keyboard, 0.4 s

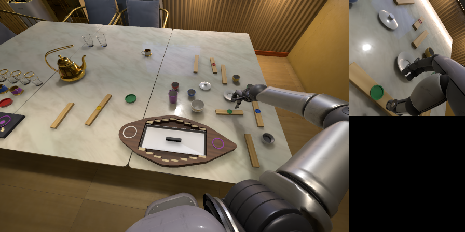R 332 575 490, 0 100 -1, 7 1 100, 48, tips 12 9 105, 20 69 105, 5 70 106, -8 34 55. Base. Head -15 55. Camera 674, 0 82 57, 100 0 0

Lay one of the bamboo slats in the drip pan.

B -2 -19 0.9
